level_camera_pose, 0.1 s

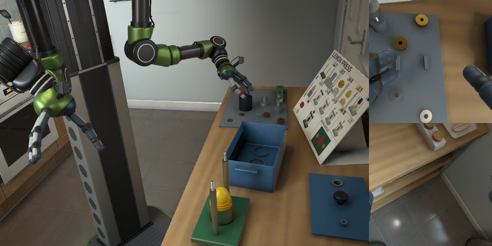R -287 374 621, 29 71 -64, -68 -32 -66, 126, tips 0 -75 146, 12 74 147, -12 74 147. L 198 569 1284, 58 74 -33, -38 -11 -92, 73, tips 0 46 145, 12 -45 146, -12 -45 147. Base. Camera 707, -4 47 88, 100 9 0
R428593405529571436432468434126t500500500i500500500m500500500 L550642571558574467462489408073t500500500i500500500m500500500 B500500500

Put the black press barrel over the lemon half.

L550645587564574482479494402074
